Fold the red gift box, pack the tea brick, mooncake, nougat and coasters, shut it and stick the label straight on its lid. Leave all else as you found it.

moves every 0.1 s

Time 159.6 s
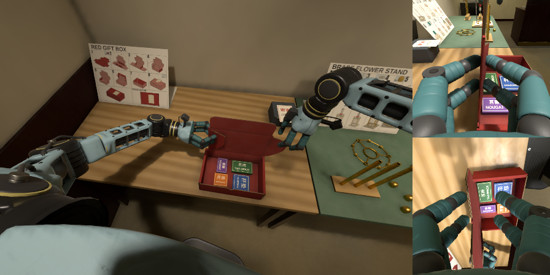C555 R569613331487599504475500403035t519474631i519526631m481526631r481475631e609544263 L510632347598514486485502401002t518511628i519493627m481492627r481508628e417590298 E520554

R503524521502491500500
R502532510 Lt500493497i500514492m500516491r500482490
R501536503 Lt500491496i500517490m500519489r500479488
R500531500 Lt500489495i500520487m500522486r500476485
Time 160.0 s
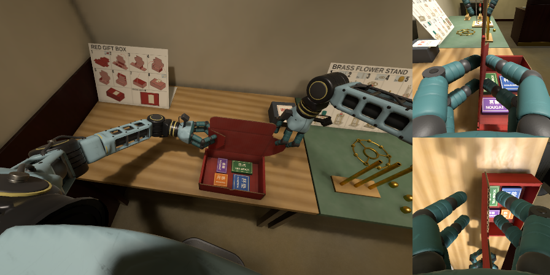C555 R570623339486599503486501401035t519474631i519526631m481526631r481475631e605550267 L510632347598514486485502401002t518511628i519493627m481492627r481508628e417590298 E520554

Lt500495498i500513493m500515492r500483491
R500508498500500500500 Lt500497499i500511494m500513493r500485492
hold
Lt500495498i500513493m500515492r500483491
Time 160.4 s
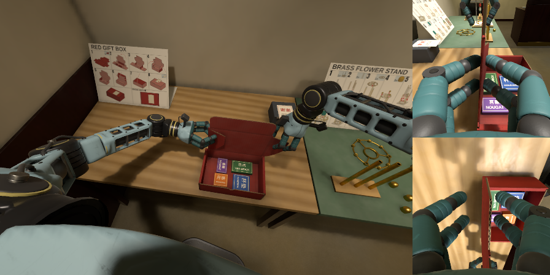C555 R570628339487599503486501401035t519474631i519526631m481526631r481475631e604552268 L510632347598514486485501401002t518511628i519493627m481492627r481508628e417590298 E520554

Lt500492497i500516491m500518490r500480489
R501500498501499500500t500505500i500496500m500495500r500505500 Lt500489495i500520487m500522486r500476485
R502500495503497499500e504497497
R503500492505495499500t500505500i500496500m500495500r500505500e508494494 Lt500492497i500517490m500519489r500479488
R502499493504495499500t500505500i500496500m500495500r500505500e507496494 Lt500497499i500511494m500513493r500485492
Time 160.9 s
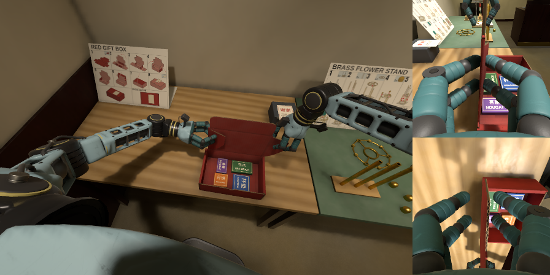C555 R571628338487599506488504401027t519479631i519522631m481522631r481479631e606551266 L510632347598514486485501401001t518511628i519494627m481492627r481508628e417590298 E520554

R501499495503498500500t500505500i500496500m500495500r500505500e504499497 Lt500496498i500512493m500515492r500483491
R500500494501506500500t500505500i500496500m500495500r500505500 Lt500493497i500515491m500518490r500480489
R500500493501515501500t500505500i500496500m500495500r500505500 Lt500490495i500518489m500521487r500478486
R499500491500521501500t500505500i500496500m500495500r500505500 Li500519488m500522486r500476485
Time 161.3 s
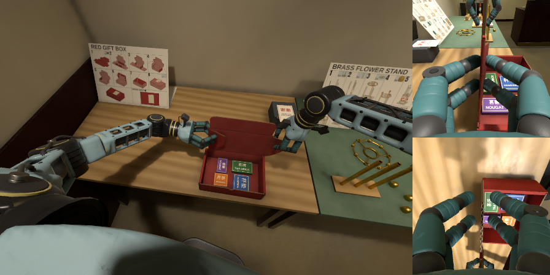C555 R571628337488599508487506401019t519484631i519519631m481517631r481484631e608550265 L510632347598514486485501401002t518511628i519494627m481492627r481508628e417590298 E520554

R498499491500523502500t500505500i500496500m500495500r500505500
R497499491500524502500t500505500i500496500m500495500r500505500
R497500491500524502500t500499500i500496500m500495500r500505500 Lt500493497i500516490m500519489r500479487
R496500491500524502500i500496500m500495500r500505500e504495496 Lt500497499i500510494m500513493r500485492
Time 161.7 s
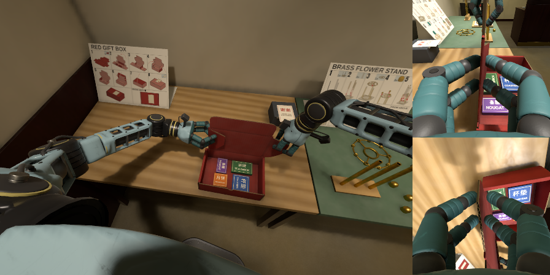C555 R570628334489599512458506410009t519489631i519514631m481511631r481490631e610550263 L510632347598514486485502401001t518511627i519494627m481492627r481508627e416590298 E520554

R495500491500524502500i500496501m500499500r500505500
R495500491500524502500t500503499i500499500m500498499r500501499
R494500492500524501500t500513495i500488494m500487493r500512493 Lt500494497i500514492m500517490r500482489
R494500493500524501500t500521490i500477486m500474485r500524485 Lt500492496i500517490m500520488r500479487
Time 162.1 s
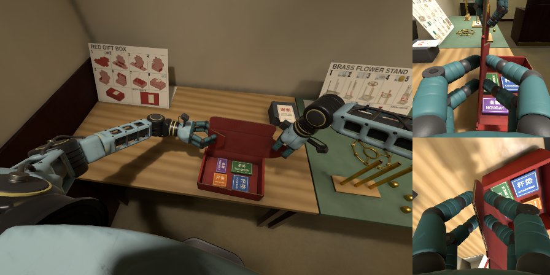C555 R568628332491598515434505425007t519486631i519510630m481510631r481494630e611548261 L510631347598514486485502401002t518511628i519493627m481492627r481508627e416590298 E520554

R493500493501524502500t500525487i500471481m500467478r500529480 Lt500490495i500520488m500523486r500477485
R493500494501525502500t500520489i500478485m500467478
R493500494500525502500i500478486 Lt500491496
R493499495500525502500
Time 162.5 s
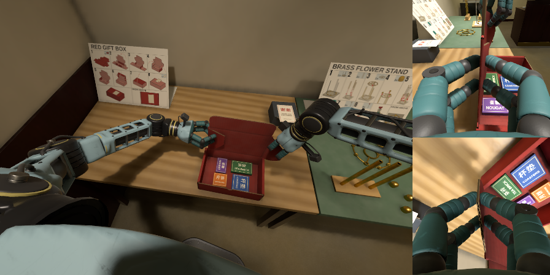C555 R566628330494598518416505446000t519491629i519504627m481509630r481496629e612548261 L510631347598514486485502401001t518511627i519494627m481492627r481508627e416590298 E520554

R492499495500524502500e496497505
R492499496500524501500
R491499496500524501500
R491500497500524502500
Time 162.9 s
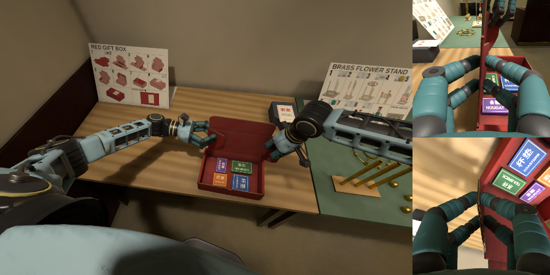C555 R564628329497598520404503472000t519491629i519504627m481509630r481496629e611547262 L510631347598514486485501401001t518511627i519494627m481492627r481508627e416590298 E520554

R491500497501524502500
R491499498501524502500 Lt500491497
R491499499500524502500
R491499499500524502500 Lr500477485
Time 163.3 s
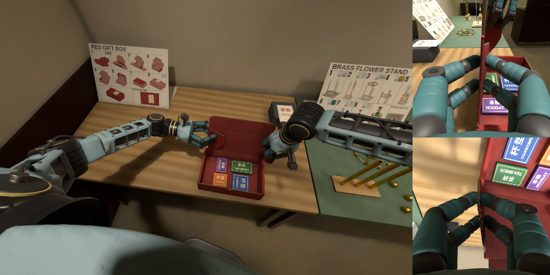C555 R561628328501598520400501500000t519491629i519504627m481508630r481496629e609548264 L510631347598514486485501401001t518511628i519494627m481492627r481508627e416590298 E520554

R491499500500524501500 Lm500523485
R491499501500524501500e489501510 Lt500491496
R491500500502523501500e490499509 L501499497501500500500
R493502494507517501500 L501500492507500499500e498504493
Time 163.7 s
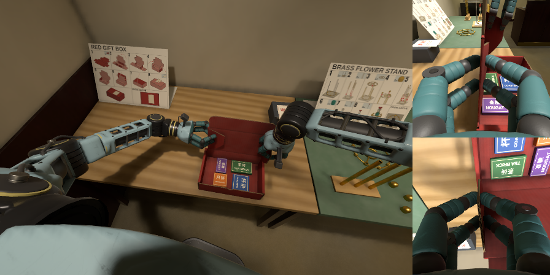C555 R559629329505598520403500524000t519491629i519504627m481508630r481495629e606548266 L510632347598514486485501401001t518511628i519493627m481492627r481508627e417590298 E520554

R495506486513509499500t500518490i500478485 L500501486513500498500e494509486
R496509481518503498500 L499502482518500497500e492512481
R497510479520500497500 L499502480520500497500e493513478
R497512479520500497500 L499504481521500496500e495514477
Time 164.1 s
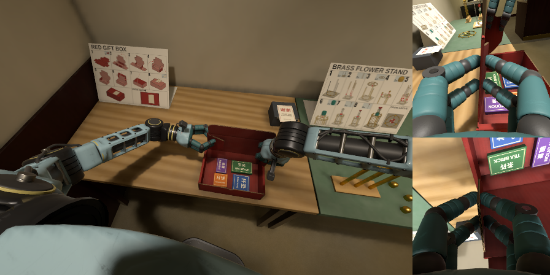C555 R557631325509594533406497535000t519491629i519504627m481508630r481496629e609549264 L509632343598513488486515402001t518511628i519493627m481492627r481508627e414593293 E520554

R496513480520500497500 L499505482521500496500t500494497i500517490m500520488r500480487e497514476
R496515481520500497500 L498506483521500496500t500493497i500518489m500521487r500478486
R496516482520499497500 L498507483521499496500t500491496i500520488m500522486r500476485
R497517483520499497500 L498508483521499496500
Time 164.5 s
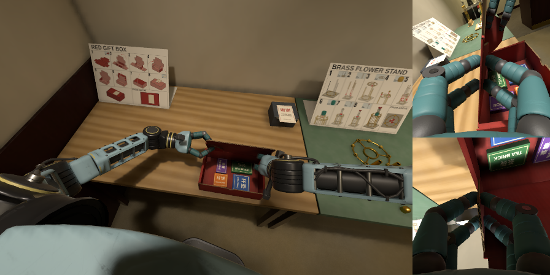C555 R557635320513583554406493533000t519492629i519504627m481508630r481495629e611555261 L509634338599512491487539409001t518511627i519494627m481492627r481508627e412597286 E520554

R497517485520499498500 L498509484520500497500
R497513489514500498500 L499506489514500498500
R498507493508500499500 L500503494508500499500
R499503497t499517491m500468478 L501501497
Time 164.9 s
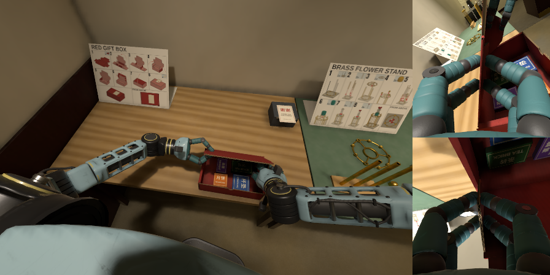C555 R556640316514570570406488531000t519492629i519504627m481508630r481495629e611562260 L508637334599511493488557419001t518511627i519494627m481492627r481508627e412599282 E520554

hold
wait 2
Rt500509496i500488494m500483491r500515492
Rt501500500i500501500m500499500r500499500
Rt500498500i500502500m500502500r500498500
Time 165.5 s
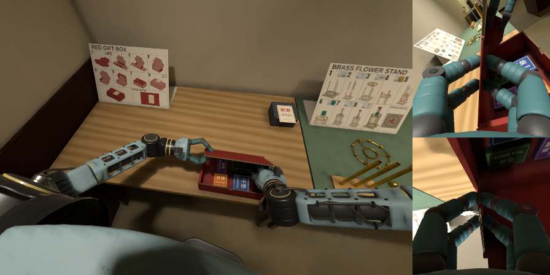C555 R555640316514569571406488531000t519490630i519506628m481509631r481493630e611563260 L508637333599510493489558419001t518511627i519494627m481492627r481508627e412599281 E520554

Rt500496500i500504500m500504500r500496500
Rt500489500i500512501m500513500r500487500
Rt500487500i500514502m500513500r500484500
Rt500487501i500512503r500486501
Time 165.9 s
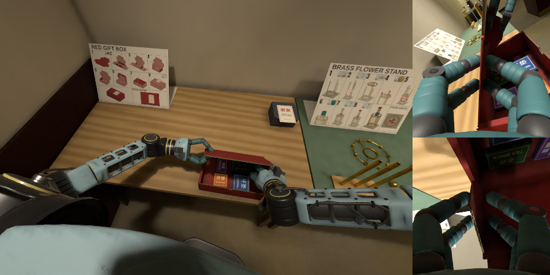C555 R555640316514569570406488531018t519480630i519514629m481518631r481484630e611563260 L508637333599510493489558419001t518511627i519494627m481492627r481508627e412599281 E520554

Rt500491501i500508502m500505500r500493501
Rt500499501r500498501 Lt500492497
Rt500503501
R500495495
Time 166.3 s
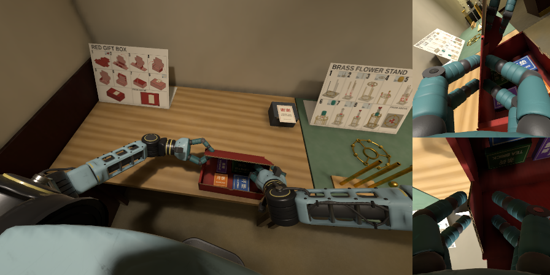C555 R555640316514570570406488531030t519475631i519521631m481522631r481477631e611563260 L508637333599510493489557419001t518511628i519494627m481492627r481508627e412599281 E520554

R499486489t500503500
R498479483e507489496
R498475480e507487496
R504476480497499499500
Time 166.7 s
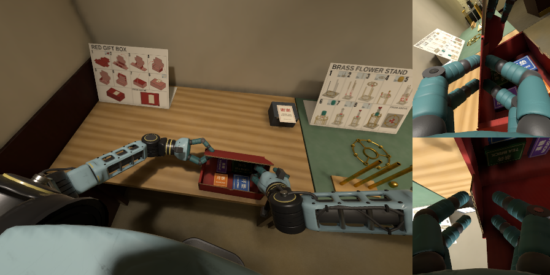C555 R555633310514570570405488531028t519477631i519522631m481522631r481477631e613560258 L508637333599510493489557419001t518511628i519494627m481492627r481508627e412599281 E520554

R516479480493496499500
R529483483489494498500
R538488484485492497500e531477453
R543491486483491497500e528482447 L501502496504500499500
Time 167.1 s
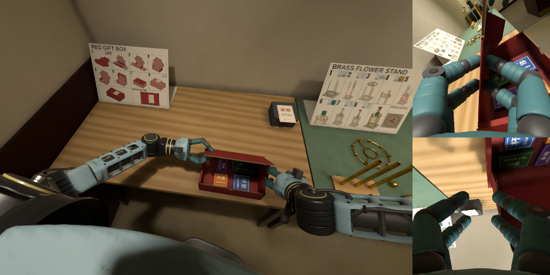C555 R564628305512578561403495525028t519477631i519522631m481522631r481477631e621552249 L508637333599510493489558419001t518511628i519494627m481492627r481508627e412599281 E520554

R545492487483490497500e524485445 L500505492510500498500
R536490487483491499500e516485457 L499510488517500497500
R520486487484495501500 L498513486521500497500
R504482486484498502500 L498514487522501498500m500523485
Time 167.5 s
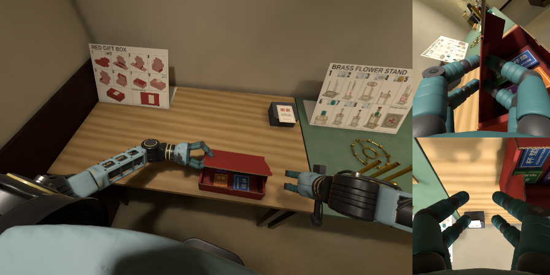C555 R575625300507589546401500517028t519477631i519522631m481522631r481477631e627547233 L507640330600508495490572431001t518511628i519494627m481492627r481508627e412601278 E520554

R493479485483499502500 L498513489520503501500r500476484
R479482488484500502500 L499510492517505505500
R461488495487500501500 L499508494515506507500
R446495501491500501500e475491559 L499505497511505507500
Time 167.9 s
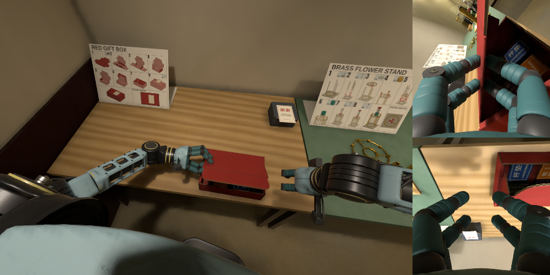C555 R567620297505595531401500516028t519477631i519522631m481522631r481477631e625543239 L507644328599514491483583447001t518511628i519494627m481493627r481509627e413602277 E520554

R437500505494500501500e466495566 L499503498m500522486
R434502507496500501500 Li500519488
R433503507497500501500
R433503507497500501500
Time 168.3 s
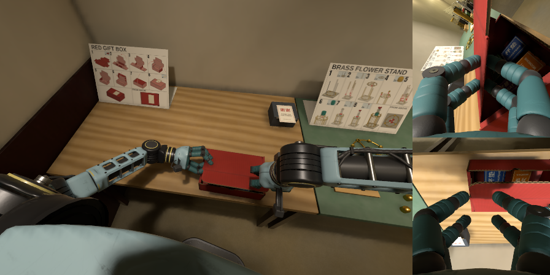C555 R545621299505597525401501517028t519477631i519522631m481522631r481477631e613542260 L507644327598517490480584450001t518511628i519494627m481493627r481509627e412601277 E520554

R433502507497499501500
R433503506497499501500e445509542
R435504505497500502500e446510535 Lr500475483
R445509502498500502500
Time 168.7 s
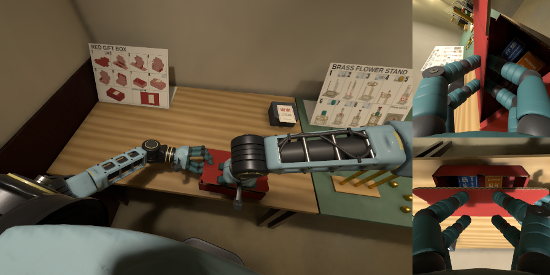C555 R523622302504598521401501516028t519477631i519522631m481522631r481477631e595545275 L507644327598517490480584450001t518511628i519494627m481493627r481509627e412601277 E520554

R460516495
R477518492
R490513493
R497506496
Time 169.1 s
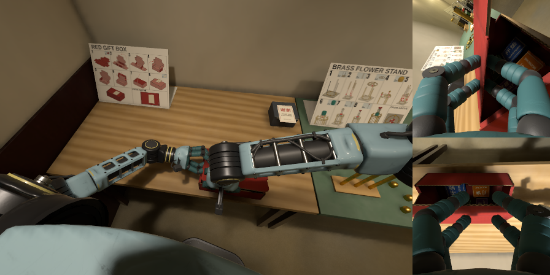C555 R515627300504598521401500516028t519477631i519522631m481522631r481477631e585549280 L507644327598517490480584450001t518511628i519494627m481493627r481509627e412601277 E520554

hold
R500500499500500500500
Li500518489
hold
R501501498
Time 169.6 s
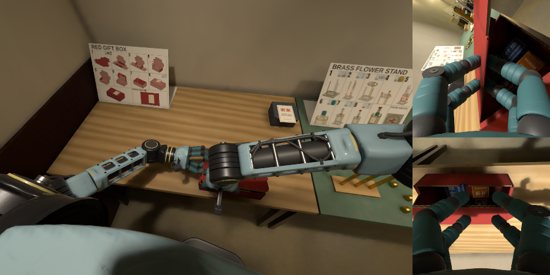C555 R515627300504598521401500516028t519477631i519522631m481522631r481477631e585549280 L507644327598517490480584450001t518511628i519494627m481493627r481509627e412601277 E520554

R500506497 L501500499
R498512494501501500500 L500501500501500499500m500521487
R497519491502501500500
R498524489504501500500 Lt500491496
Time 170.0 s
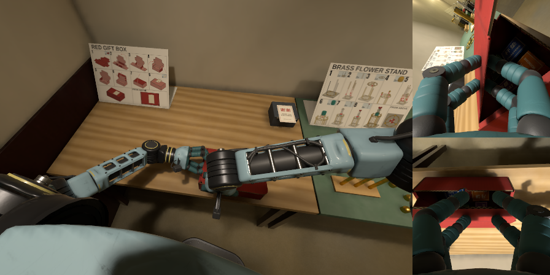C555 R514631298504597522401500517028t519477631i519522631m481522631r481477631e584551280 L507645327598516490481585450001t518512628i519495626m481493627r481509627e413601277 E520554

R499527491505500499500 Lt500493497i500514492m500518489r500477486
R500529494505500499500 L501498499500500500500t500489495i500515491m500521487r500475483
R501530499505500499500 Li500513492
R502530503505500499500m500500501e491513501 Lt501486494i500511493r500476484
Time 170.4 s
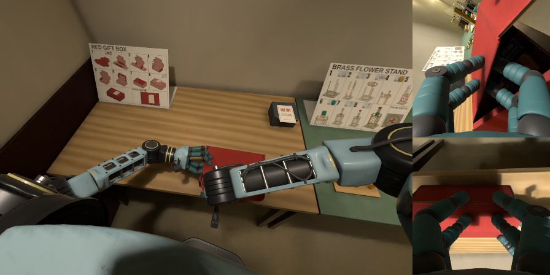C555 R514640297505596528402501517028t519477631i519522631m481522631r481477631e581556281 L507645327598516490481585451001t518515629i519498626m481492627r481508627e413601277 E520554

R503528509505500499500 L501498499i500511494
R504525512505500500500
R504521515504500500500
R504516516504500500500
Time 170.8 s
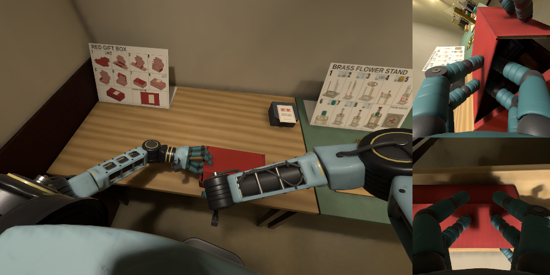C555 R515648301506594533402500517028t519477631i519522631m481521631r481478631e579560281 L507645328598516490481585451001t518514629i519497626m481492627r481508627e413601277 E520554

R504512516504500499500m500502501
R504508514
R503506510m500503501 L500500497502502502500
R502504506500500500500 L500502496505503505500i499513492m500522486
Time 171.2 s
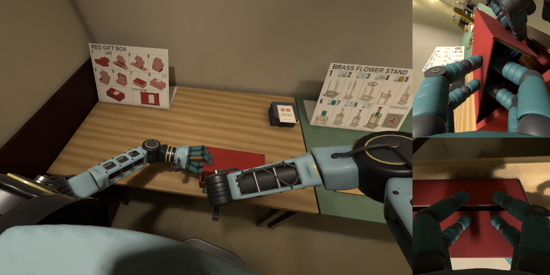C555 R515651305507593536401500517028t519477631i519522631m481521631r481477631e578561280 L507644328598517489480585452001t519512628i519496627m481492627r481508627e413601277 E520554

R501504502m500503501 L500504495508504507500
R501503500 L500505495509504508500
R501503498m500504501 L500505494509504508500i499515491r500475483
R500502498 L500505495508504508500t500490495
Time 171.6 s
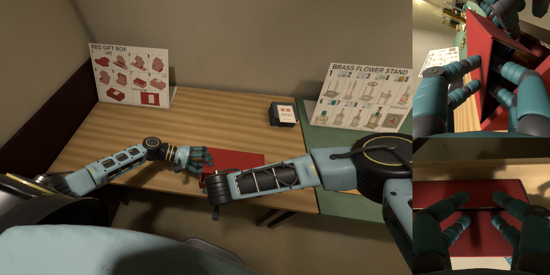C555 R515652305506593535401500517028t519477631i519522631m481522631r481477631e578562280 L507646327596526487471587461001t519511628i519494626m481493626r481509628e412599279 E520554

R500502497 L500505495508504507500m500521487e495493507
R500502497 L500505496508503506500
L500503496506503505500m500520488r500474482
Rm500502500 L500502496
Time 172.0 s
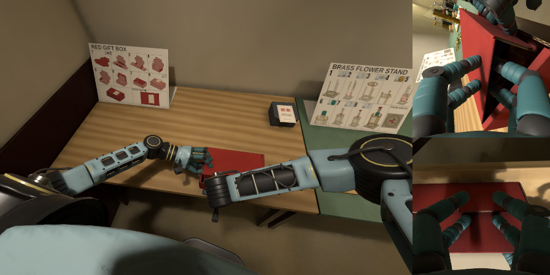C555 R515653304506593535401500517028t519477631i519522631m481524632r481477631e577563280 L507647326593533487464588469001t519511628i519494626m481494626r481509628e410597281 E520554

Lr500473481
hold
Rm500501500 Li500515492
Lt500490495m500519489
R503495497
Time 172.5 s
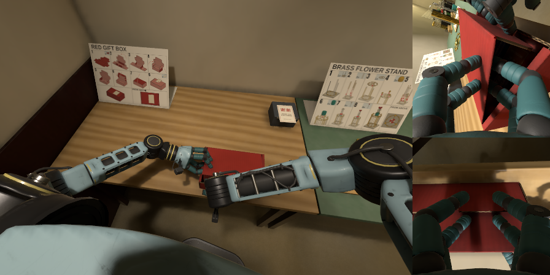C555 R515653304506593535401500517028t519477631i519522631m481524632r481477631e577563280 L507647326593534487464588469001t519511628i519494626m481494626r481509628e410597281 E520554

R506489490m500500499
R510482487499500501500
R514476489495500501500m500498499
R517472494492500501500 Lr500472480
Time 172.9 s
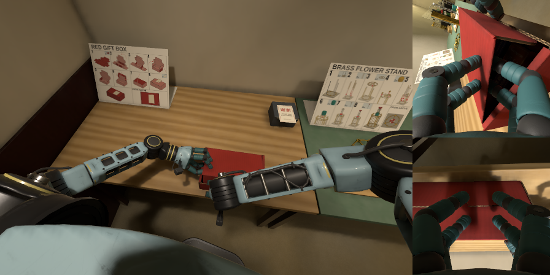C555 R518647301506594532401500517028t519477631i519522631m481524631r481477631e582560280 L507647326593534486464588469001t519511628i519494626m481494626r481509628e410597281 E520554

R519469499489499502500m500499500e526474494 Li500515493
R520471503488499502500e525474493
R521474508487499502500
R520481514488499502500
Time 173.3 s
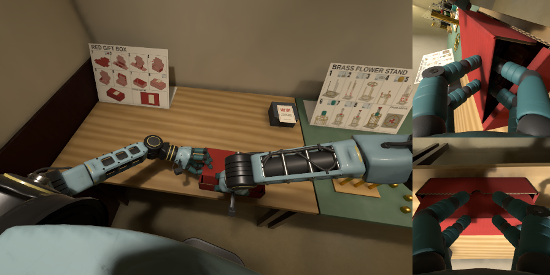C555 R524639302503598521401500516028t519477631i519522631m481523631r481477631e590552278 L507648326593534486463588469001t519511628i519494626m481494626r481509628e410597281 E520554

R518491520490499502500 Lr500473481
R516500524492500501500
R514506523493500501500 Lm500518490r500472480
R510510518494500501500
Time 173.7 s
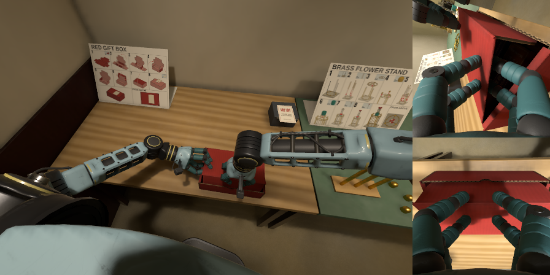C555 R530638310501600509401500515028t519477631i519522631m481523631r481477631e593551276 L507648326593534486463588469001t519511628i519494626m481494626r481509628e410597281 E520554

R506514509
R503513501
hold
Ri500501501
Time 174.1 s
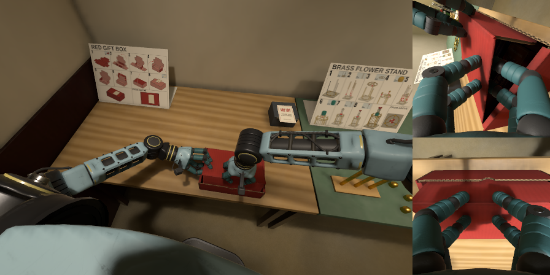C555 R531642311501600507401500515028t519478631i519522631m481523631r481478631e592554276 L507648326593534486463588469001t519511628i519494626m481494626r481509628e410597281 E520554

L501499499501500500500t500489495i500514493
R501502499
hold
Ri500501500 L500499499t500492496i500511495m500514493r500478486
L499499498t500497499i500504499m500505498r500492496
Rm500499501 L498499498t500501500i500499500m500499500r500501500
L496499498t500502500i500497500m500497500r500502500
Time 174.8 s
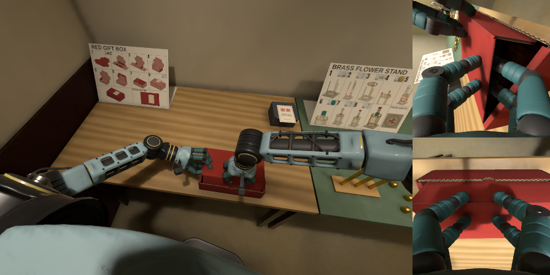C555 R531642311501600507401500515029t519478631i519522631m481523631r481478631e592554276 L506648326593534486463588469004t519513629i519493627m481493626r481512629e409597281 E520554

L493498498i500498500
Rt499499500 L487498500
L481497501
L477497502
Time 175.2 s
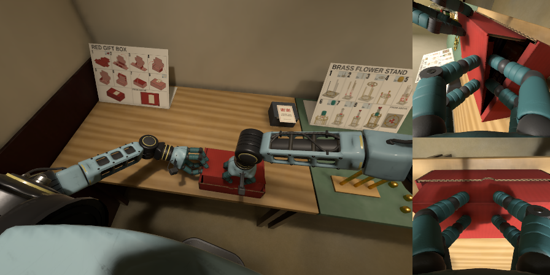C555 R531642312501600507401500515029t518477631i519522631m481522631r481477631e592554276 L502647326593534487463588470007t519515629i519492627m481491626r481513629e408596280 E520554

L475496502
L475496502i500497501m500498501r500501500
R501502498i500501500 L474495502t500502501i500494502m500494502r500504501
R500505497 L471491502t500504502i500492503m500492504r500505502
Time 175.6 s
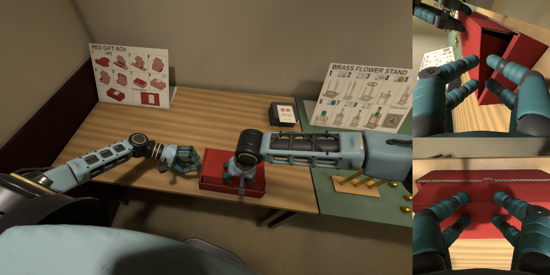C555 R531642311501600507401500515029t518477631i519522631m481522631r481477631e592554276 L494646327593534487463588470008t519514629i519490627m481490627r481514628e404593279 E520554

R500508496 L470488502t500505502i500492503m500492504r500505502
R500511495 L478489501i500494503m500494503r500504502
R500513494 L488493500t500502501i500496502
R500516494
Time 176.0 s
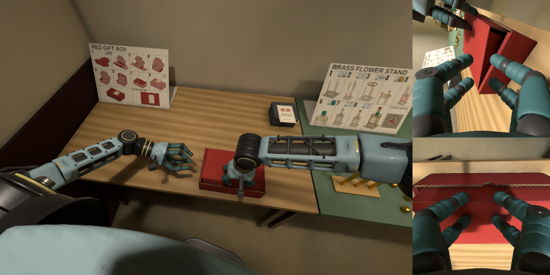C555 R531646310501600507401500515030t518477631i519523631m481522631r481477631e592556276 L486643328593534487463588470021t519519631i519482631m481482631r481519631e399589277 E520554

R500518494t501500500m500500499 Li500498500
R500518494 Lm500499500r500501500
R501516495i500499500e495508501 Li500499500
R501514496m500501500e496505501
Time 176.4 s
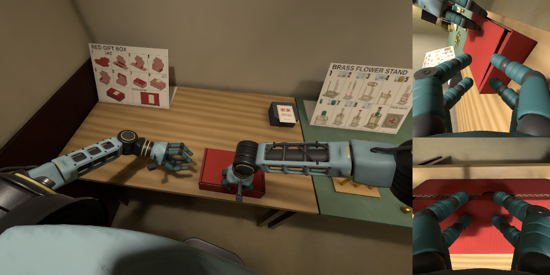C555 R531652309501600507401500515030t519477631i519523631m481522631r481478631e591559276 L486643328593534486463588470023t519519631i519480631m481481631r481519631e399589277 E520554

R500512497
R500508498
hold
hold
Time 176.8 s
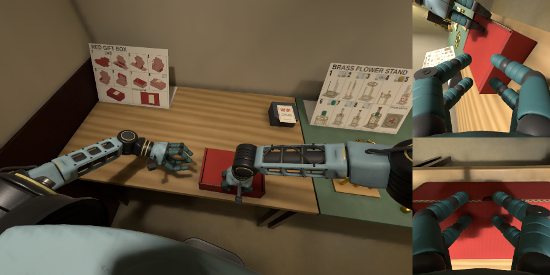C555 R531654308501600507401500515029t519477631i519522631m481522631r481478631e590560276 L486643328593534486463588470023t519519631i519480631m481481631r481520631e399589277 E520554

R502490499i500499500
R504479498500500500500t500506499i500491498m500491498r500509498
R511468498502497497500t500512496i500482494m500483494r500518494
R519466495503494494500t500515495i500478491m500478492r500523491
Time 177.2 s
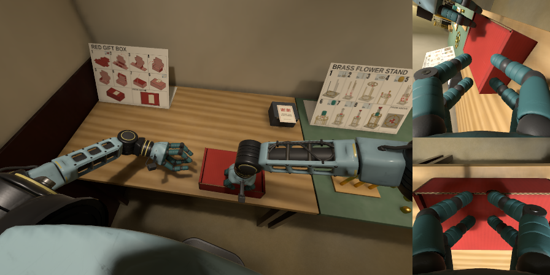C555 R533647308503600508401502513011t519485629i519512628m481513628r481488628e592557276 L486643328593534486463588470023t519519631i519480631m481481631r481520631e399589277 E520554

R529471494504491490500t500497501i500505502m500504502r500495502
R538479493505488487500i500512504r500488504
R544485492505487486500m500513505e517476491
R547487491506486485500i500508502e515477490
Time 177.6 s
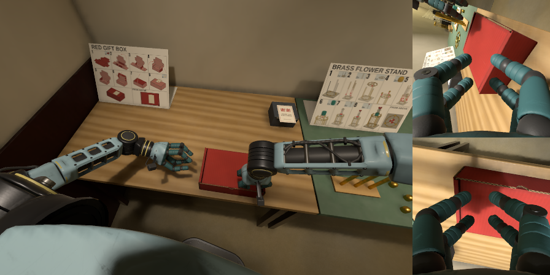C555 R545640306515598515401515501023t519480631i519518631m481519631r481481631e598549273 L486643328593534486463588470023t519519631i519480631m481481631r481520631e399589277 E520554

R546484491506487485500e517473488
R541480492506487486500
R528483494504491490500
R515491496
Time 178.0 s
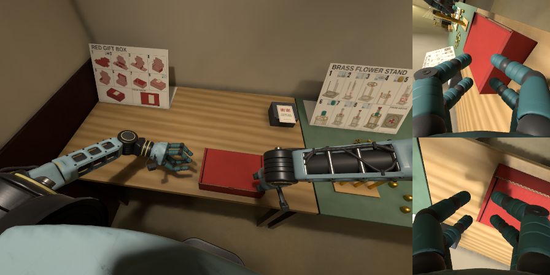C555 R558634304525594524405529489025t519479631i519520631m481520631r481480631e603541269 L486643328593534486463588470023t519519631i519480631m481481631r481520631e399589277 E520554

R506497498
hold
R501499499500500499500
hold
